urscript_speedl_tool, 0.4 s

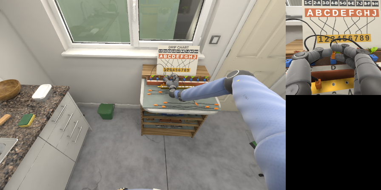R 284 769 980, 11 9 99, 99 7 -12, 0, tips 0 -14 158, 15 3 159, -15 14 160. Base. Camera 1714, 0 73 69, 100 0 0

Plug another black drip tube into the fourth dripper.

speedl(in_tool([0.014, 0.000, 0.004, 0.00, 0.00, 0.00]), a=5)
rq_move(255)
set_thumb([0.000, 0.000, 0.000])
set_index([0.000, 0.000, 0.000])
set_middle([0.000, 0.000, 0.000])
set_base([0.000, 0.000, 0.000])
